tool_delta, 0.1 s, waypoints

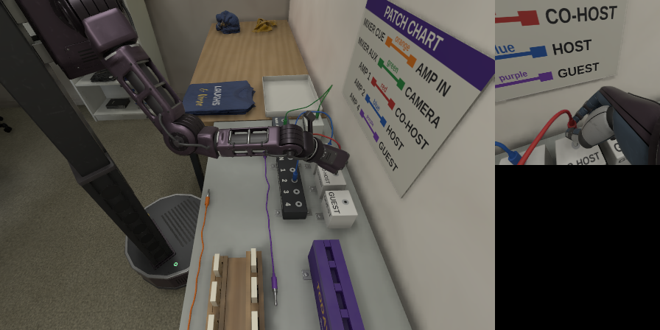R 242 477 474, 41 70 58, 82 0 -58, 3, tips 13 27 104, 13 48 105, 6 37 53, -9 35 47, -18 35 43. Base. Camera 630, -3 72 69, 100 4 0

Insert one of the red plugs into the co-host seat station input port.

R494509512500499499497t502521491i504480490m500499501r501499501l500500500 B500500500
